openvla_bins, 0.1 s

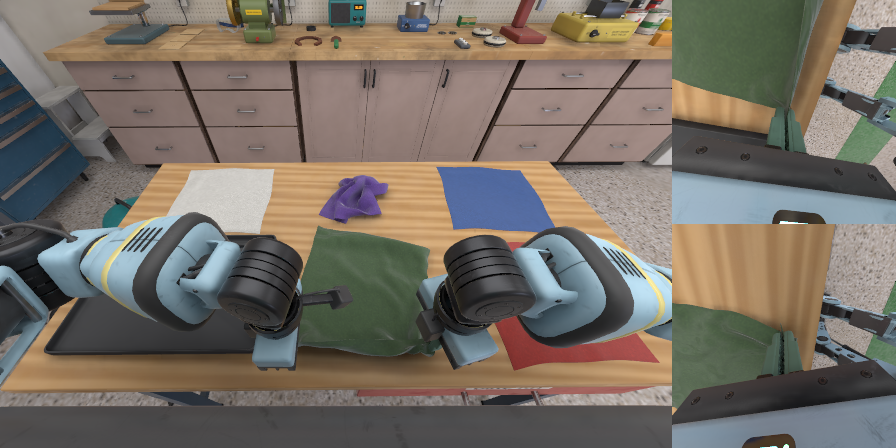R 164 195 432, 2 66 75, 25 72 -64, 4. L -75 198 429, 1 66 75, 0 75 -66, 2. Base. Head 0 49. Camera 1361, 0 -66 -75

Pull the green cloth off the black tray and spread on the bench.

128 135 129 128 127 127 14 128 135 129 128 128 128 0 128 128 128 128 128
